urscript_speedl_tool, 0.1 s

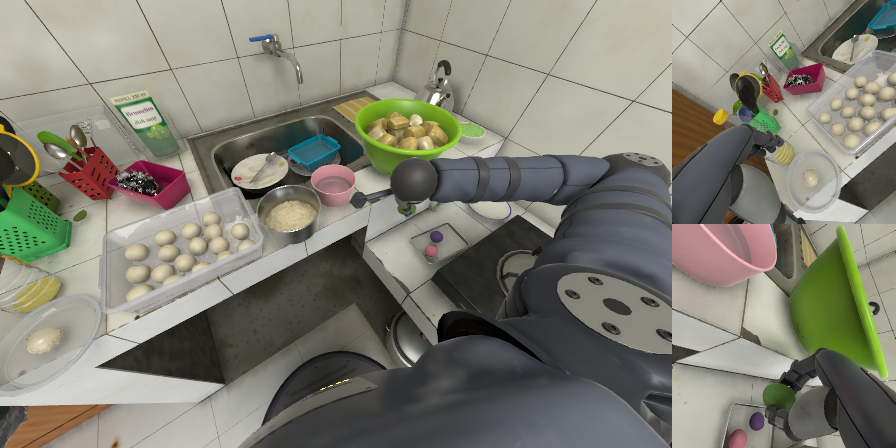R 186 428 386, 39 92 1, -2 -1 100, 18, tips 22 35 124, 21 68 126, 4 68 125, -10 37 59, -21 38 54. L -432 209 30, 0 100 0, 41 0 -91, 96, tips 15 12 123, 21 -106 124, 4 -106 125, -13 -107 122, -28 -104 102. Head -24 52. Camera 632, 0 79 62, 100 0 0

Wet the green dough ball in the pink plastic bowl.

speedl(in_tool([0.080, 0.025, -0.223, -0.22, -0.04, -0.38]), a=5) # right
rq_move(247) # right
set_thumb([0.000, 0.000, 0.000]) # right
set_index([0.000, 0.000, 0.000]) # right
set_middle([0.000, 0.000, 0.000]) # right
set_ring([0.000, 0.000, 0.000]) # right
set_little([0.000, 0.000, 0.000]) # right
speedl(in_tool([0.000, 0.000, 0.000, 0.00, 0.00, 0.00]), a=5) # left
rq_move(0) # left
set_thumb([0.000, 0.000, 0.000]) # left
set_index([0.000, 0.000, 0.000]) # left
set_middle([0.000, 0.000, 0.000]) # left
set_ring([0.000, 0.000, 0.000]) # left
set_little([0.000, 0.000, 0.000]) # left
set_head([0.00, 0.00])
